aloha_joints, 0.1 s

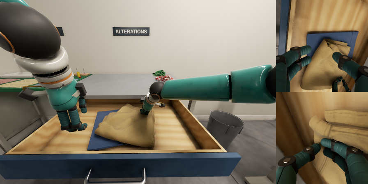R joints 75 26 -68 62 33 -42 -107, 679 -33 687, 61 20 -77, -79 15 -59, 1, tips 0 -11 146, 12 6 145, -12 9 147. L joints 122 58 -125 129 -124 56 121, 440 184 810, 35 8 -93, 91 20 36, 39, tips 0 29 145, 12 -28 146, -12 -28 147. Torso joints 432. Base. Head 0 23. Camera 195 0 1003, 92 0 -39, 0 -100 0
[2.138, 1.017, -2.181, 2.248, -2.163, 0.972, 2.103, 0.31, 0.000, 0.029, 0.145, 0.012, -0.028, 0.146, -0.012, -0.028, 0.147, 1.303, 0.459, -1.189, 1.074, 0.569, -0.738, -1.868, 0.01, 0.000, -0.011, 0.146, 0.012, 0.006, 0.145, -0.012, 0.009, 0.147, 0.432, 0.000, 0.000, 0.000, 0.000, 0.400]

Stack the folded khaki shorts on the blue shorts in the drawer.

[2.141, 1.017, -2.180, 2.248, -2.159, 0.974, 2.102, 0.31, 0.000, 0.029, 0.145, 0.012, -0.028, 0.146, -0.012, -0.028, 0.147, 1.276, 0.529, -1.188, 1.143, 0.575, -0.740, -1.871, 0.08, 0.000, -0.011, 0.146, 0.012, 0.021, 0.150, -0.012, 0.010, 0.146, 0.431, 0.000, 0.000, 0.000, -0.002, 0.400]
